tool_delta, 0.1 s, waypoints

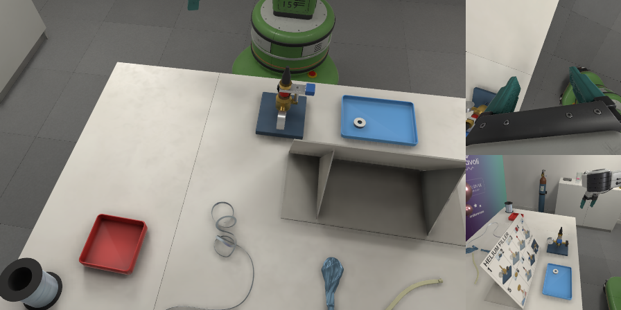R -139 583 908, -19 98 -4, -36 -3 93, 88. Base. Camera 829, -3 83 56, 100 3 0

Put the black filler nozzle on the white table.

R467452496506513479472 B500500500
